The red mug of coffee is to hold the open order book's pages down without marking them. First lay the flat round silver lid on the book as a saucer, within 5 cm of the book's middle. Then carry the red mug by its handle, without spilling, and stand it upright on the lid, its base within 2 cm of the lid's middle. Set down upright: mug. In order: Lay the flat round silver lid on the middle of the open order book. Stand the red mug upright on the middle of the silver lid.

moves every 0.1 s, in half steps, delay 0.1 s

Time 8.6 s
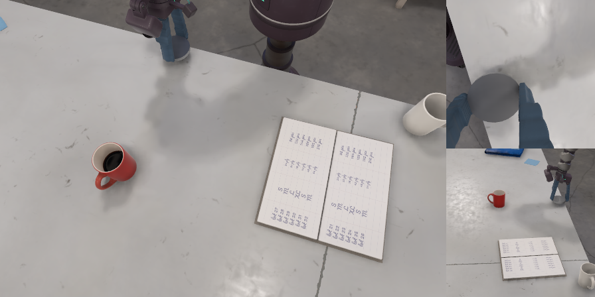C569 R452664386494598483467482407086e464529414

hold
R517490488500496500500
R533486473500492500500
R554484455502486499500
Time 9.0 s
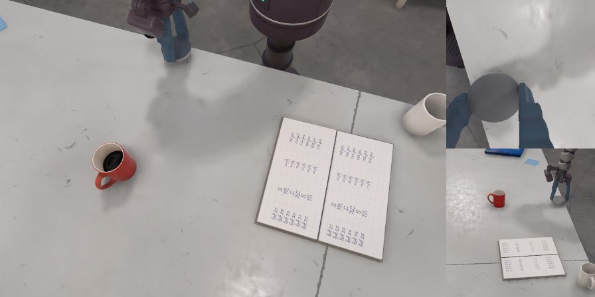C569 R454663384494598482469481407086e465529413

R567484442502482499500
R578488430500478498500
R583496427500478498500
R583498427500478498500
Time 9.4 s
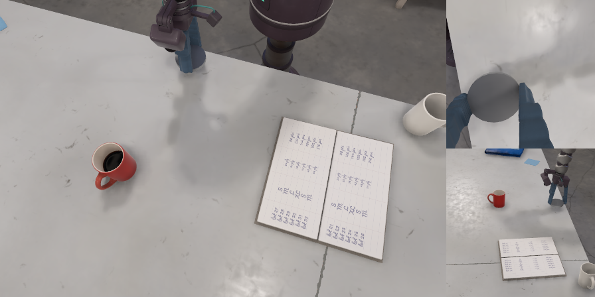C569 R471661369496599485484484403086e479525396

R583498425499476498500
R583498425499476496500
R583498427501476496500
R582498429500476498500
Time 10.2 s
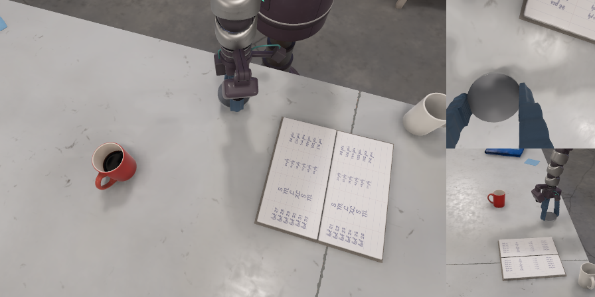C569 R504661339502599488516488402086e502527373

R580498430500478500500e554518455
R582498429500478500500
R581496427498478500500
R581494427498478501500
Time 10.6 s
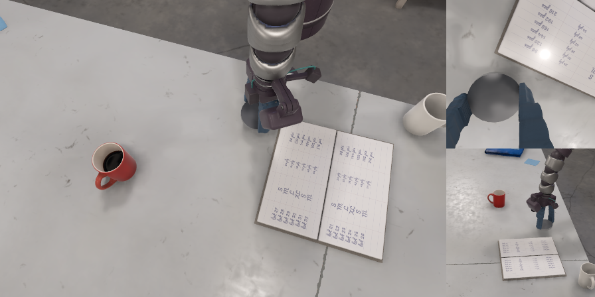C569 R523661321504599490535489407086e518532360

R584496429500476502500
R582498429498476501500
R581496427498478501500
R579498428497478503500
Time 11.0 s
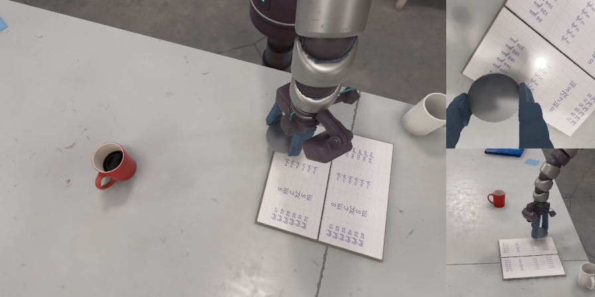C569 R539661307506600493549491413086e531536353

R581498427497478503500
R580502430497478503500
R580506432498478501500
R569510442498480501500
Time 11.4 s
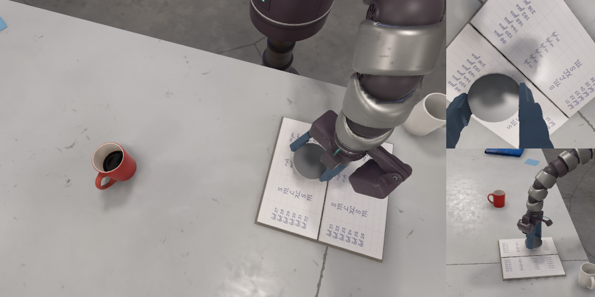C569 R556661291505600495563493422085e550544343

R554512453496484499500
R535522473
R516530492496496499500
R505526497e509530498
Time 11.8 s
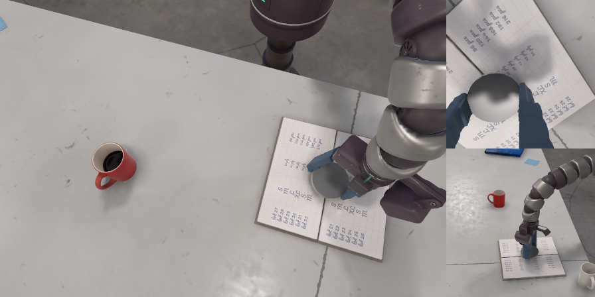C569 R566667282505600495570493429085e561558337

R500516500e507524497
R500506502
hold
hold
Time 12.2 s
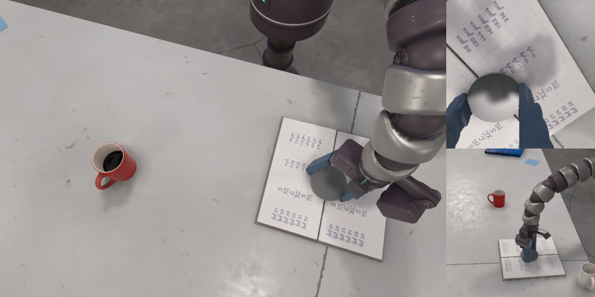C569 R567669282505600495570492429085e561560337

R500496500
hold
hold
R501496504500500500510
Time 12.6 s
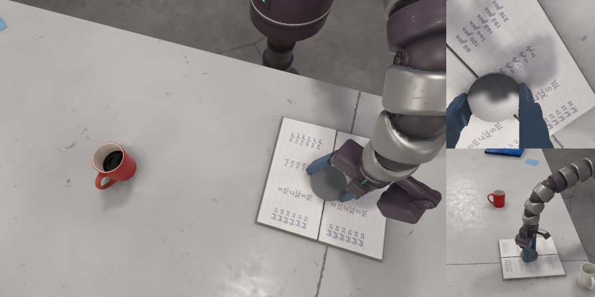C569 R566669282505600495570492429085e561560337

R501496504500500500506
R500496502
hold
R502496500500500500511
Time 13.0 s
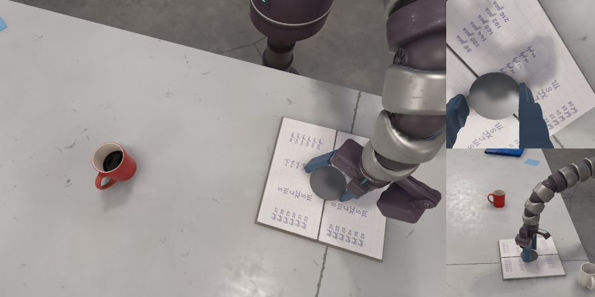C569 R566669282505600495570492429092e561560337

R504496501
R502496500
R501496502
hold
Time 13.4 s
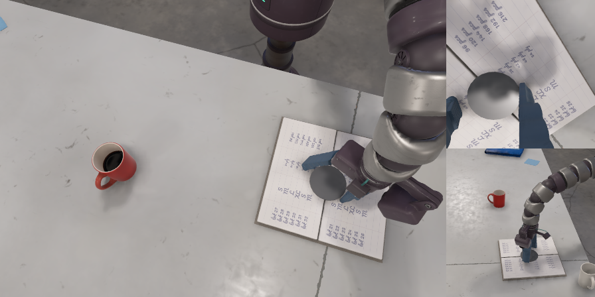C569 R567669282505600495570492429103e561560337

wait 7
R499496504
hold
hold
hold
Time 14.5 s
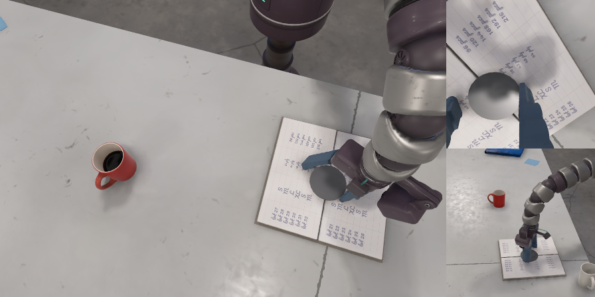C569 R567669282505600495570493429103e561560337

R500476500
R498454500
R484432500
R465420502500500500497
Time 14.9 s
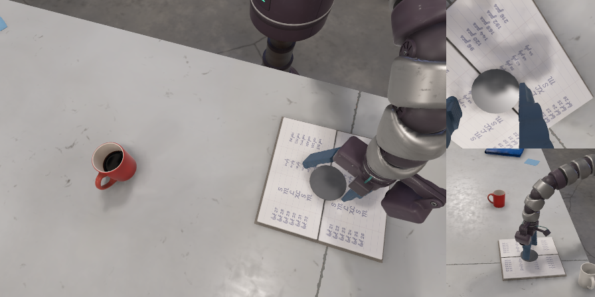C569 R566663282505600494570492429103e561557338

R439422504500498500500
R422436508498498501489
R406460509496496501500
R393480508494492501491e431488515
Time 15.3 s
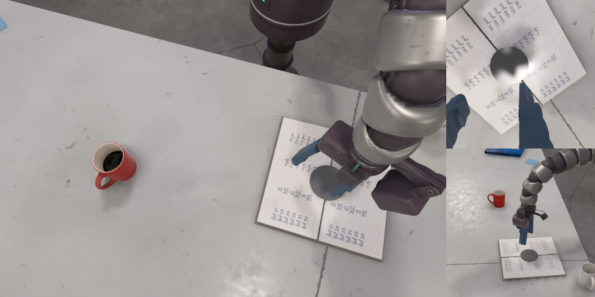C569 R553649282505599491571490430091e552543341

R388490504491492502500e427492514
R391496507491492504491e428494516
R391498511491492504500
R391496507490492506491
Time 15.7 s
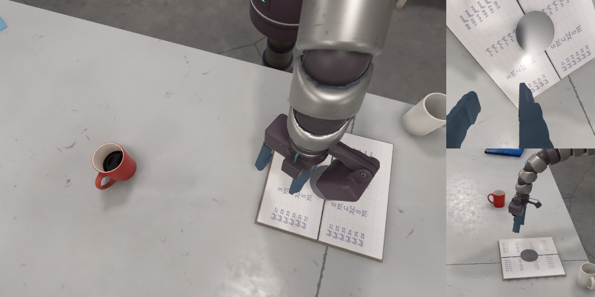C569 R526648283505599484576486437073e531539346

R392494505490492506500
R393494508490492506491
R391492509490492508500
R391490507490494508492
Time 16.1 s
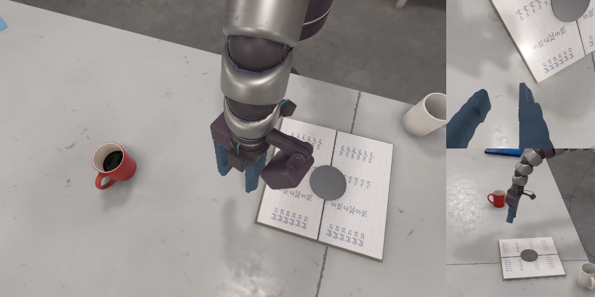C569 R502647284502597477581485443055e515538350

R391488507490494508500
R393486508489492510493e447510523
R393484508491492510500
R393482508491494510496
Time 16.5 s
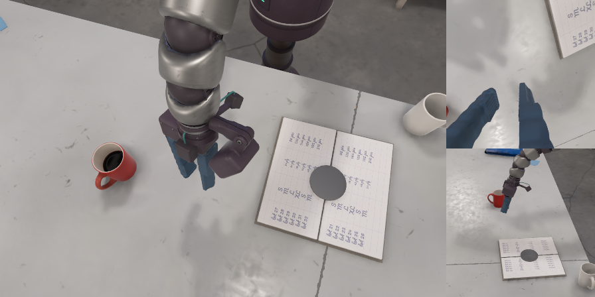C569 R482646285499596471584485448040e505539354

R391480507491494512500
R393480510493494513500
R395480508493494513500e459522509
R394478506492496515500
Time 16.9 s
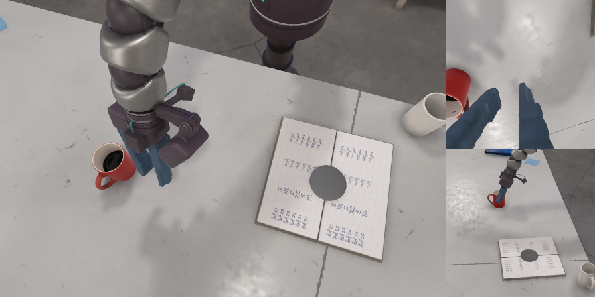C569 R455642286494594465588489454036e491543358

R392474505490496516500
R393476508492494515500
R402480508494494515500
R419488504495496513500e468534505
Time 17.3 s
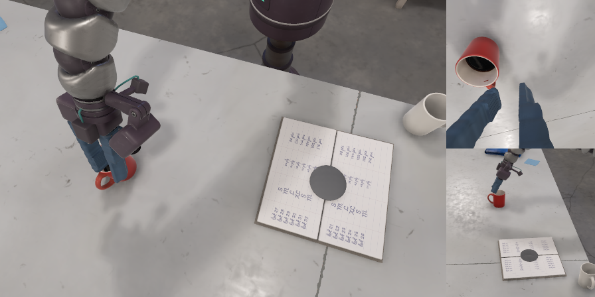C569 R434638287487591461591495458036e483546359

R439504496493498511500e478546499
R460528495496498507500
R478534491
R494532492
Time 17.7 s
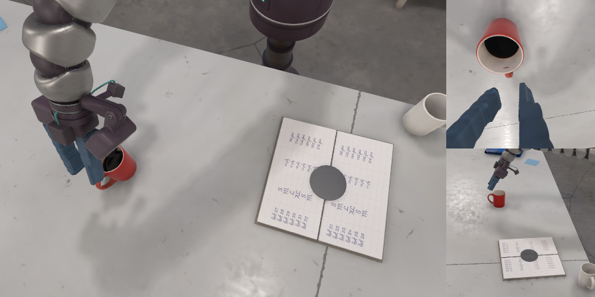C569 R422641286483590459592500461036e477556359

R501514494
hold
hold
hold
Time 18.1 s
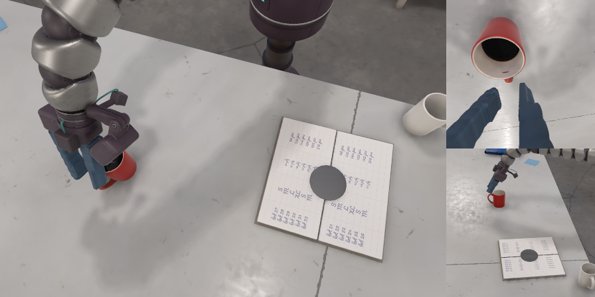C569 R422645285482589458592500461036e476560358

hold
hold
R492512498
R485528492
R485540492
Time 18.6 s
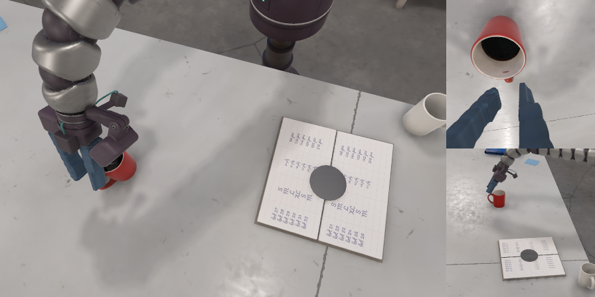C569 R420648284482589459592500460036e475565357

R492540490
R494536490e482540498
R498532489498496501500e482520500
R512516495499486506500
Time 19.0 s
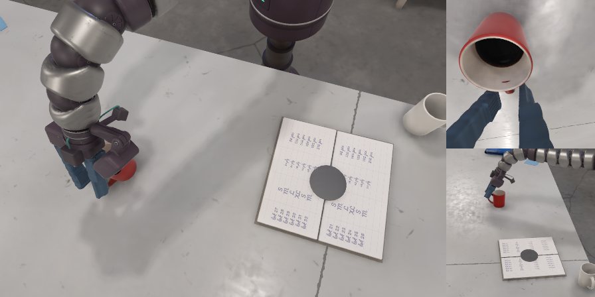C569 R419656281482590459592500461036e472574357

R527508500502478509500
R535498500504472509500e500462498
R536502504508468510500e496472501
R531500507508466508500e494486501
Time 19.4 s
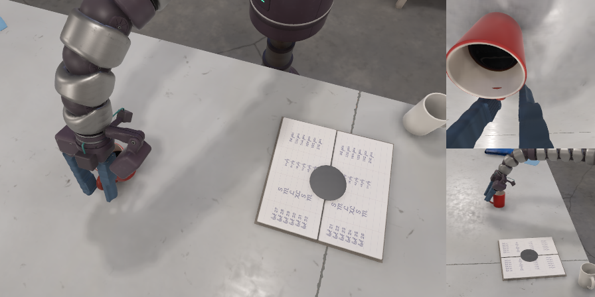C569 R425659280484589458598509481036e472566357

R531502507508466508500e498496500
R526504510510466509500
R526500512511466507500
R522496513513468507497
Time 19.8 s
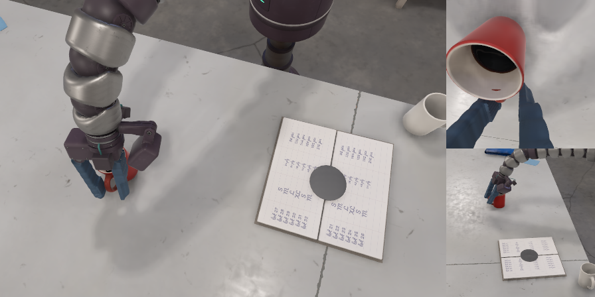C569 R431660282488591460599515504036e473564357

R518496519515468508500
R522496520517468508500
R518496521517470508500
R518496521519472508500
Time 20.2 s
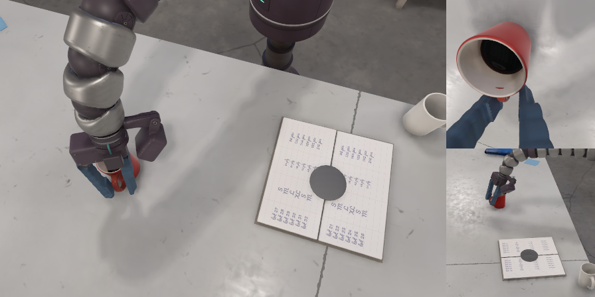C569 R435660285490594468593520530033e473563356

R515498522520472511497
R513498522520474513500
R515498522522474513500
R511498521522474513500
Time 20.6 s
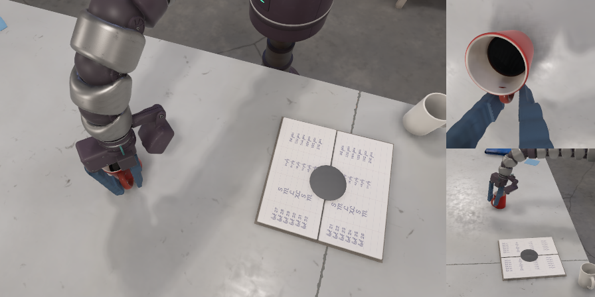C569 R438661289488597480583521551030e476563353

R511500523523476516500
R511502525523478518500
R509498523523478518500
R507498524524480520500
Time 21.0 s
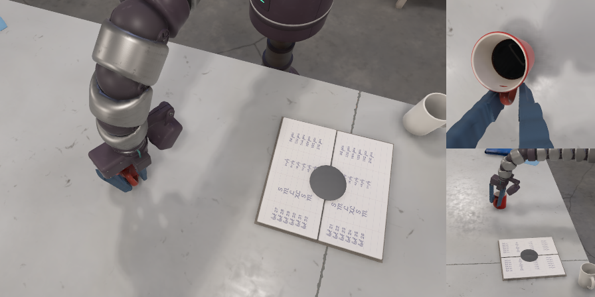C569 R440661294478597492570521569030e482564349

R507498522524482522500
R508496520521482523500
R506496520521480523500
R506496520521482523500
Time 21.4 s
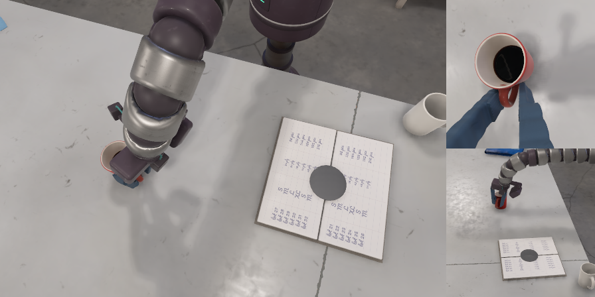C569 R441661298463593504555519582030e491565345

R502494517521484525500e552516479
R502496517520484527500e550518479
R502496517518482527497e548522489
R500500518516482526500e547524493
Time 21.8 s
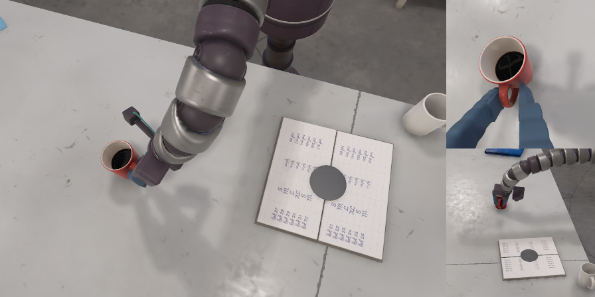C569 R441661301445583511540515590030e502566341

R500494516516484528500e547528493
R501490515516486528500e543532494
R500492516516486528500
R496496516514486530500
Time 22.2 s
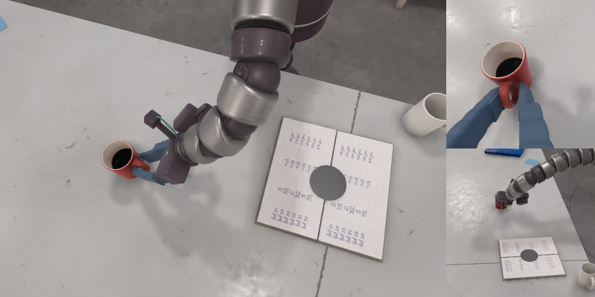C569 R441660304428568511525511596027e512570340

R497494512513486532500
R497492514511486531497
R497492514511484531500
R497492514511486531500
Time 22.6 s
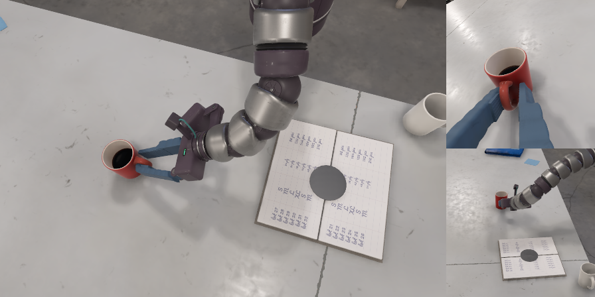C569 R439660307413548507511507599024e520578341

R497492512511486531500
R497494512508488527500
R500494508506492520500
R499494506504496511500
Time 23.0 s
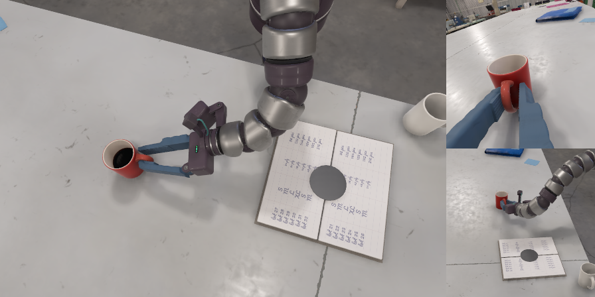C569 R439659308404529499499502600024e524588344

hold
hold
hold
R505496497500502500497
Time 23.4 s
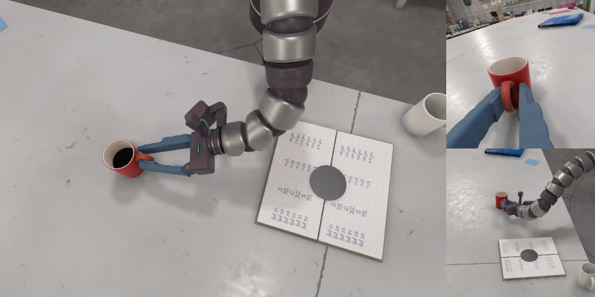C569 R439658308404526498498500600024e524591345

R508494492
R511494488
R508496492
R505496497
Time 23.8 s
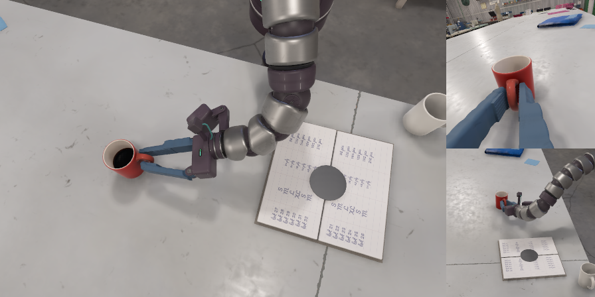C569 R440658306404526500500500600021e525593343

R502494500
R500494502500498502492
hold
R501496502500500500500
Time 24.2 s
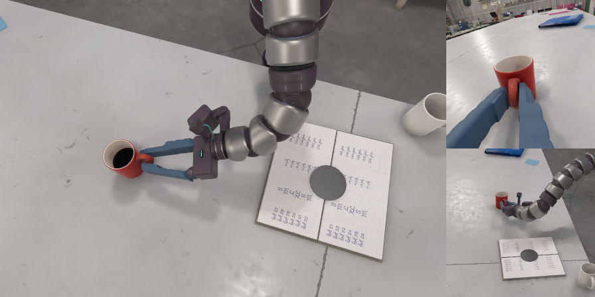C569 R440658306403526499499500600014e526593344

hold
hold
R501494502500500500493
R501494502500500500493
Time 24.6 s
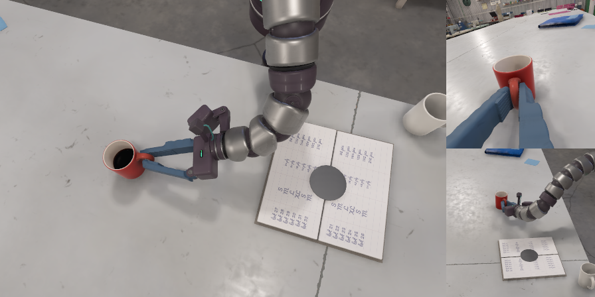C569 R440658306403526499499500600013e526593343

R501494502500500500493
hold
hold
hold
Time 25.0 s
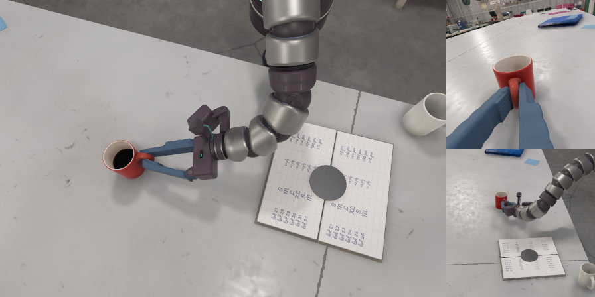C569 R440658306404526499499499600013e526592343

hold
R501484502
R501472502
R500464502
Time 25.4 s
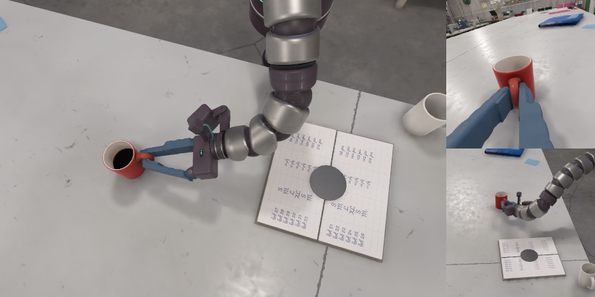C569 R441657305404527499499500600013e526591343

R501466502
R501474502
hold
hold
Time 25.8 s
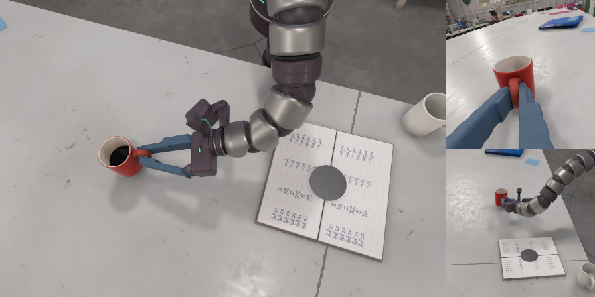C569 R440652306404527499499499600013e527585343

hold
R512488501497496503500
R524480502497492503500
R539474501500490502500
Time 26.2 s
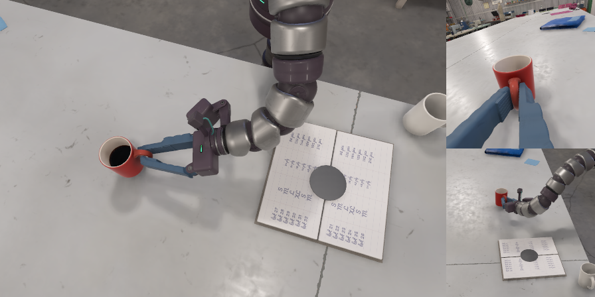C569 R443650305404526495495501600013e529583344

R549474501501490502500
R566474497500484502500
R582480499500478502500
R593484499501476502500
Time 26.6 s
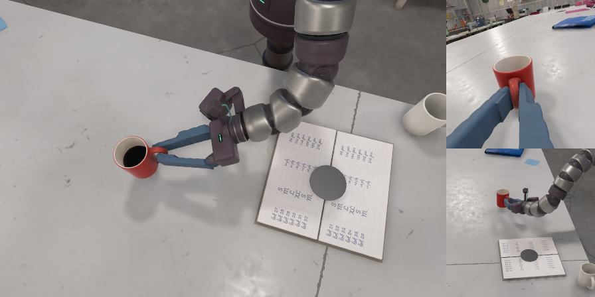C569 R454647305405527483483501599013e537577347

R599494499501478502500
R604498496500476502500
R602496495500474502500e594496528
R601496499500474502500e596496527
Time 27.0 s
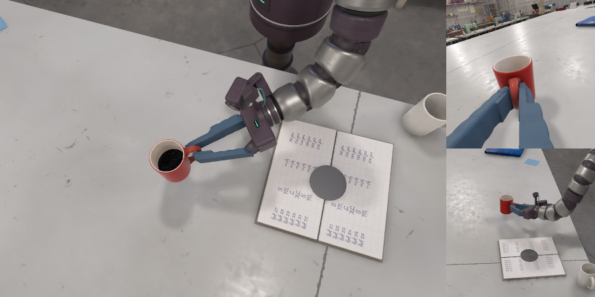C569 R474646304410526464463501593013e556573356

R605496500500474502500e594502530
R605496498500474502500e588504535
R605494498499474504500e584506536
R607500499500474502500e579510539
